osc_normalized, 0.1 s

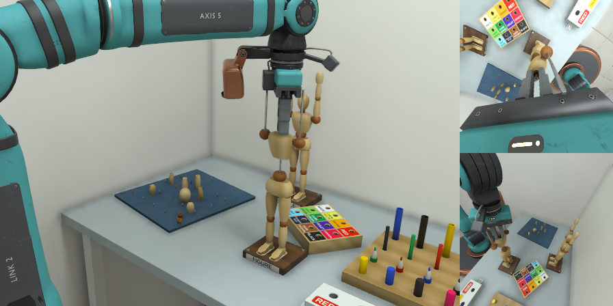R 547 -124 307, 0 0 -100, -75 -66 0, 11. Camera -200 -627 577, 71 61 -34, 66 -75 2

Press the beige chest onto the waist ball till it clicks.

[0.002, 0.002, -0.017, 0.000, 0.000, 0.000, 1.00]
